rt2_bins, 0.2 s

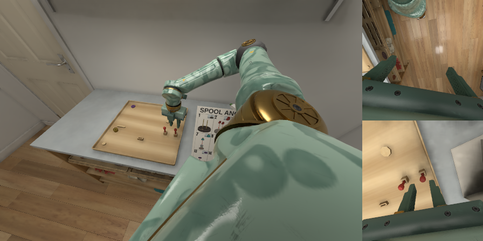R 358 -382 109, -1 0 -100, -97 -25 1, 30. L 349 264 376, 0 0 -100, 0 100 0, 110. Base. Head -55 48. Camera 95 -64 599, 38 -55 -74, -82 -57 0

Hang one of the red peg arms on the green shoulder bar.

0 128 128 113 128 128 128 186 128 128 128 128 128 128 0 128 128 128 128 128
